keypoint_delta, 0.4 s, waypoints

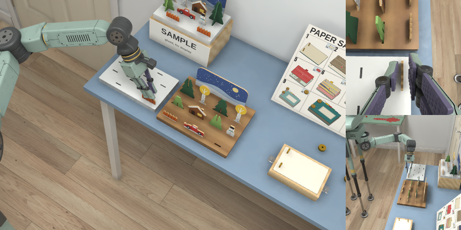R -19 1133 850, 40 88 -26, -54 -1 -84, 16. Base. Camera 1201, 4 83 55, 100 -5 0

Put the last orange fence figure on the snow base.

R557487449502500499502501499 B500500500
